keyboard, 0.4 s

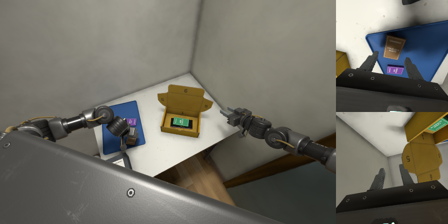R 323 648 449, -35 49 80, -91 0 -40, 40. L -221 763 351, 2 97 24, -99 -1 11, 73. Base. Head 18 56. Camera 826, 0 83 56, 100 0 0

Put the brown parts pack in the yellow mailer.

L> a1 f29 w1
